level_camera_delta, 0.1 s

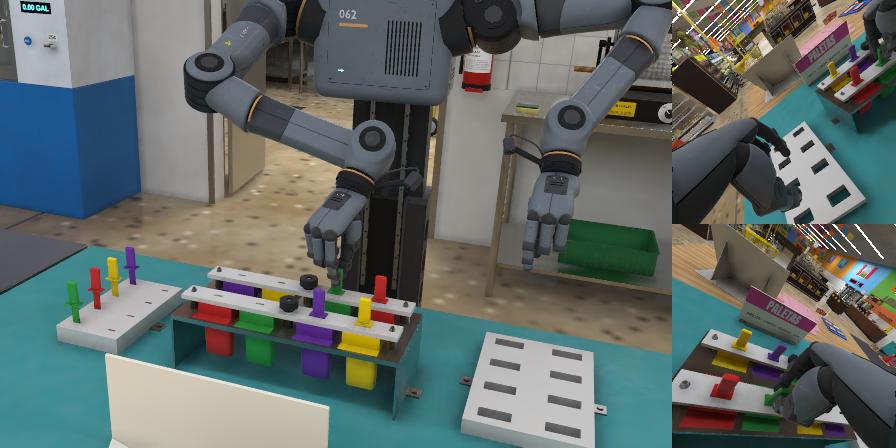R 18 465 1010, 1 100 -6, -66 -4 -75, 0, tips 17 36 123, 24 54 125, 6 45 63, -14 43 56. L 339 425 1024, 0 100 -1, 32 1 95, 26, tips 17 -17 123, 26 -76 125, 6 -43 74, -13 -40 67. Base. Camera 622, 1 35 94, 100 -4 0

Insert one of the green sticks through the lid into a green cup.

R500500500t502509497i499491496m500500500r500500500 L500500500500500500501t500500500i499500500m500500499r500500500 B500500500
